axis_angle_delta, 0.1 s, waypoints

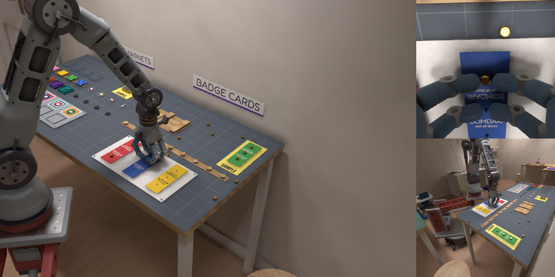R 480 -383 819, -1 1 -100, -75 -66 0, 12, tips 18 -13 131, 18 15 130, -18 11 131, -18 -12 131. Base. Camera -576 -355 1657, 80 -17 -58, -18 -98 5

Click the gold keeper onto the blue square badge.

position: 0.0 0.0 0.4; gripper: 0.3; thumb: 0.0 0.4 0.0; index: 0.0 -0.5 0.0; middle: 0.0 -0.5 0.0; ring: 0.0 0.5 0.0
base: 0.0 0.0 0.0
